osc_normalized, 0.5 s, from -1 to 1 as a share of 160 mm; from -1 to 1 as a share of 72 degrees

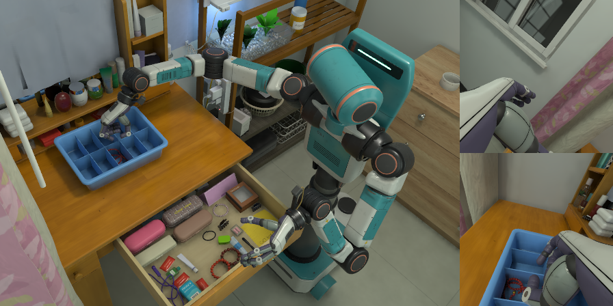R 594 -515 889, 11 37 -92, 96 -29 0, 6, tips 17 30 104, 18 65 105, 6 37 86, -9 31 78, -19 32 70. L 561 89 996, 70 -67 -25, -68 -73 4, 93, tips 15 10 122, 21 -103 119, 4 -105 123, -13 -106 119, -28 -102 98. Camera 1036 445 1994, -48 -46 -75, -75 66 8

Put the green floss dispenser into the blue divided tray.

[0.000, -0.001, 0.025, 0.009, -0.003, 0.000, 0.80, 0.006, -0.019, 0.030, -0.006, 0.033, 0.038, 0.000, 0.000, 0.000, 0.000, 0.000, 0.000, 0.000, 0.000, 0.000, 0.000, 0.000, 0.000, 0.000, 0.000, 0.000, -1.00, 0.000, 0.000, 0.000, 0.000, 0.000, 0.000, 0.000, 0.000, 0.000, 0.000, 0.000, 0.000, 0.000, 0.000, 0.000]
